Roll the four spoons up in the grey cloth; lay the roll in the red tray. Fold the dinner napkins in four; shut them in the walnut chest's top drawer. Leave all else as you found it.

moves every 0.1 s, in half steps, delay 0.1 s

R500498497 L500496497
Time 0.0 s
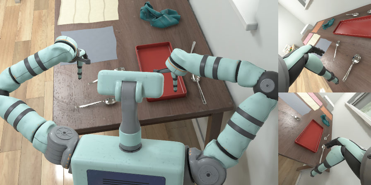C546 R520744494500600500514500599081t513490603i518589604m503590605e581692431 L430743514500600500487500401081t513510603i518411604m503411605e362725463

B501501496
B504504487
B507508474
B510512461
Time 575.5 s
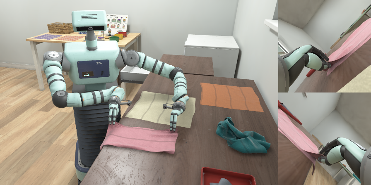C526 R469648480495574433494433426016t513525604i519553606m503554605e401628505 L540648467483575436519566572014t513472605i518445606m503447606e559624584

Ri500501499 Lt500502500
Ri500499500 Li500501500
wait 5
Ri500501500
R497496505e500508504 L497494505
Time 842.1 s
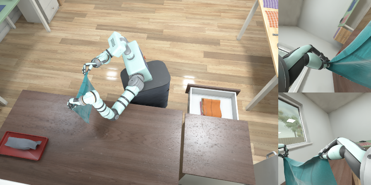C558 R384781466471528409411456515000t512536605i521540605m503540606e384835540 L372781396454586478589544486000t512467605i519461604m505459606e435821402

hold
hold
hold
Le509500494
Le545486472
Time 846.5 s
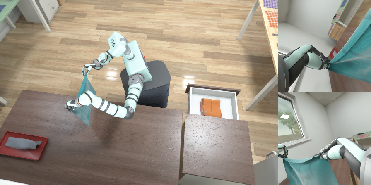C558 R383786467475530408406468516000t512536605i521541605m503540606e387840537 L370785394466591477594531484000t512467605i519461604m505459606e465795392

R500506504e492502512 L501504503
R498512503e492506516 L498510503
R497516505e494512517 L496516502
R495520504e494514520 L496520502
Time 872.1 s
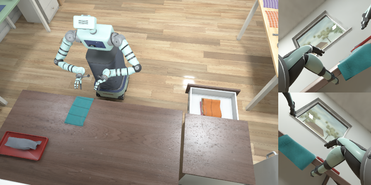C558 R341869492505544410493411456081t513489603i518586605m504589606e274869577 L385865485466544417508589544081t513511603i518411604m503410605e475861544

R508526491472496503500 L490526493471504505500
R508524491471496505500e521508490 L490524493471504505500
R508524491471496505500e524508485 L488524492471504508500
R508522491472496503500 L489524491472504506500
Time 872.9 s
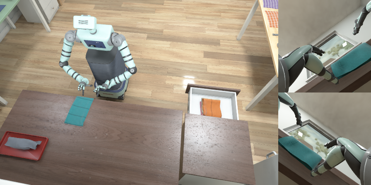C558 R345879487509503400499400497081t513489603i518586605m504589606e285875575 L380876480459504409500600504081t513511603i518411604m503410605e464871546

L497502501
hold
hold
hold
hold
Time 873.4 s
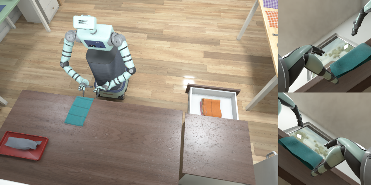C558 R345880487509500400500400500081t513489603i518587605m504589606e287876574 L380877480458500409500600500081t513511603i518411604m503410605e461872546

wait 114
R500496500 L499496502
R500496496 L498496496
R500496488 L495496490
R501494479 L490498482
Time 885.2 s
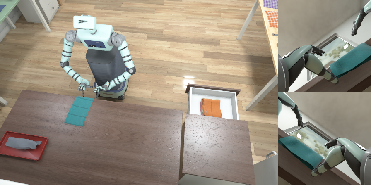C558 R345880486509500400500400500081t513489603i518588605m504589606e288875573 L380877479458500409500600500081t513511603i518411604m503410605e461872545

R501494472 L487498475
R501494472 L487498472
R501494472 L489496474e476492482
R500494474 L492496478e480492483
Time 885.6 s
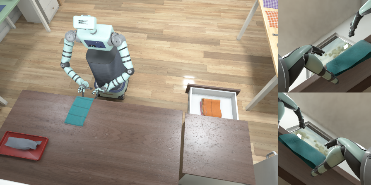C558 R345879480509500400500400500081t513489603i518588605m504589606e290874570 L377877474458500409500600500081t513511603i518411604m503410605e457872543

R498494477 L495496482
R497496479 L496496483
R495496478 L498494482
R495496478 L496496483
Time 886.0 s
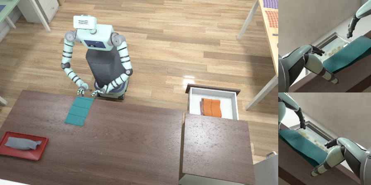C558 R345879474509500400500400500081t513489603i518588605m504589606e293873567 L376877469458500409500600500081t513511603i518411604m503410605e454870540

R497496479 L496496483
R496496483 L498496489
R498496489 L500496493
L499496497
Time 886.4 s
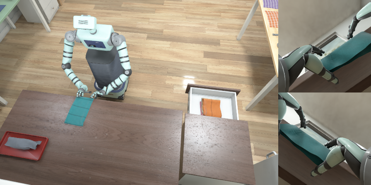C558 R344879469509500400500400500081t513489603i518588605m504589606e296872564 L375877465458500409500600500081t513511603i518411604m503410605e451869539

hold
R499496502
hold
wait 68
R502492501t500509502i500496501m500496500 L501492503t500496501i500507501m500504500
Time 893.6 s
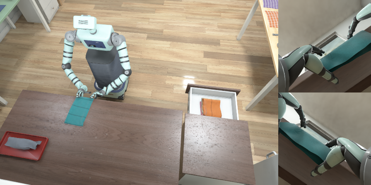C558 R344879469509500400500400500081t513489603i518588605m504589606e296872563 L375877465458500409500600500081t513511603i518411604m503410605e451869538

R503488502t500510502i500495501m500495500 L501490503t500495501i500508501m500505500
R506488506t500509501i500496500 L500490504t500494501i500507501m500505500
R505490510t500505500i500500499m500496500 L500490507t500493500i500505500m500505500
R505492515t500504500i500502499m500496500 L501492513t500494500i500505500m500505500
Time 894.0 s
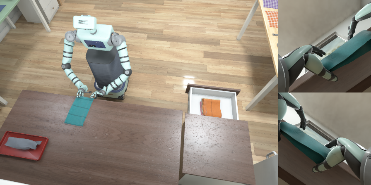C558 R345878469509500400500400500071t513499605i517580607m504585606e296872563 L375876465459500409500600500075t513505604i518419605m503415605e452869538

R502492518t500504500i500503498m500496500 L504494517t500495500i500505500m500505500
R502492518t500505500i500508498m500496500 L504494517t500494500i500505500m500505500
R504492519t500505500m500496500 L504494517t500494500i500505500m500505500
R502492518t500505500m500495500e492498502 L502492516t500494500i500505500m500505500
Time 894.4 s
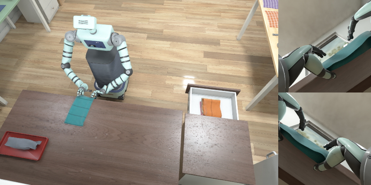C558 R346877473509500400500400500065t513504605i517582606m504580606e294872565 L375875468459500409500600500062t513498604i518425605m504422605e454869539

R501492517t500505500m500495500 L502492516t500494500i500505500m500505500
R502492516t500504500m500495500 L502492516t500495500i500505500m500505500
R502492516t500504500m500495500 L501490513t500495500i500505500m500505500
R502490516501500498500t500504500m500495500 L502490511502500501500t500495500i500505500m500505500
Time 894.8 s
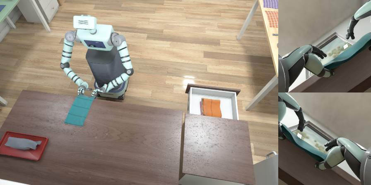C558 R346876476509500400500400500059t513509605i517587605m504574606e291872566 L376874471458500409500600500050t513492604i518431605m504428605e456870541

R501488513503500499500m500495500 L501492510503500499500t500495500i500505500m500505500
R501488513504500500500t500503500m500495500 L501492510503500499500t500496500i500505500m500505500
R502490511t500503500m500495500 L501490510504500500500t500496500i500505500m500505500
R501490510503500499500t500503500m500495500 L502490508506500499500t500496500i500505500m500505500
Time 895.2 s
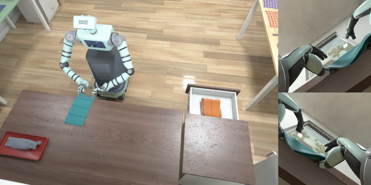C558 R346874479509503400500400497053t513512605i517587605m504568606e289872568 L376873473459503409500600503038t513486604i518437605m504433605e458870541

R500488512506500499500m500495500 L502490508504500498500t500496500i500505500m500505500
R498488511506500499500t500503500m500494500 L502490508506500499500t500496500i500505500m500505500
R499488509507500497500m500494500 L501490506507500500500t500496500i500505500m500505500
R500488507508500498500t500503500m500494500 L500490507508500498500t500496500i500505500m500505500
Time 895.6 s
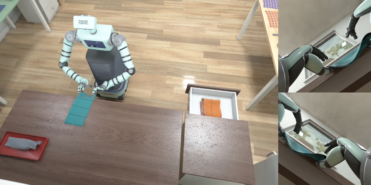C558 R346872480509507401499400493047t513515605i517587605m504562606e287872570 L376871474459507409501600507028t513482604i518443605m504439605e460869542

R500488507510500499500t500503500m500494500 L500492507508500498500t500496500i500505500m500505500
R500488507511500498500t500503500m500494500 L501492506510500499500t500496500i500506500m500505500e509490494
R497490508511500498500t500503500m500494500 L502492504513500499500t500496500i500506500m500505500e510488495
R497492508513500499500t500503500m500494500 L501490506514500497500t500496500i500506500m500505500
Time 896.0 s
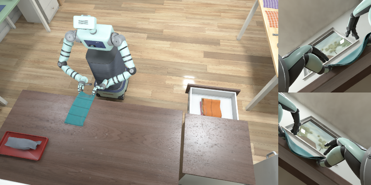C558 R346871482509515402497401485040t513518605i517587605m504554606e284872571 L377871475459515410502599515018t513478604i518450606m504445605e463868542

R500492507513500499500t500503500m500494500 L501492506514500497500t500496500i500506500m500505500
R500492507514500497500t500503500m500494500 L501494506513500499500t500495500i500506500m500505500
R498494506514500497500t500503500m500494500 L500494504513500499500t500495500i500506499m500505500
R498496506510500499500t500504500m499494500 L500494504511500498500t500495500i500506498m500505500
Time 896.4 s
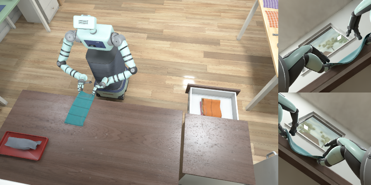C558 R346870483510525404495403474033t513521605i517587605m504547606e282871572 L377870476459525412504597526007t513473605i518456606m504451605e465866542

R500496507508500498500t500504500m499494499 L501496506508502498500t500495500i500505498m500505500
R500498507508500498500m500494499 L501498506508500498500t500495500i500503499m500505500
R498498506508500498500t500503500m500495500 L500498504508500498500t500494499m500506499
Rt500504500 Lt500492499m500506499
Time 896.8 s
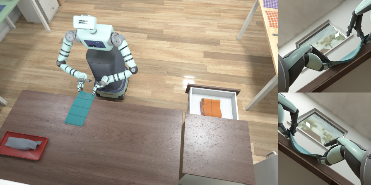C558 R346871484510532406494406468026t513525605i517587605m503540605e280871573 L377870477459532414506594532000t513470605i518458605m504457606e467866542

Rm500498500 Lt500494498i499502499m500502499
Rt500504500 Lt500488496i499506497m500503498
Rt500505500 Lt501483494i498510496m500505497
Lt501482493i498511495
